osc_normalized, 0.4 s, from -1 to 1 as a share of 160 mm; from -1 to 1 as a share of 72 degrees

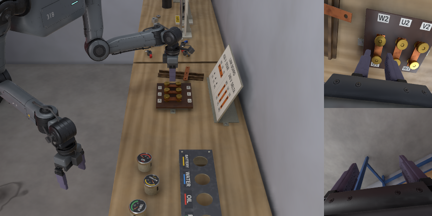R 250 -290 833, 0 0 -100, 0 100 0, 94. L 335 397 890, 1 0 -100, 40 -92 0, 35. Base. Camera 927 -953 1775, -35 73 -59, 90 43 -1

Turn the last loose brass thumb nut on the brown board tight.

[0.000, 0.000, 0.000, 0.000, 0.000, 0.000, -1.00, -0.126, -0.059, -0.144, -0.002, 0.002, 0.550, 0.26, 0.000, 0.000, 0.000]
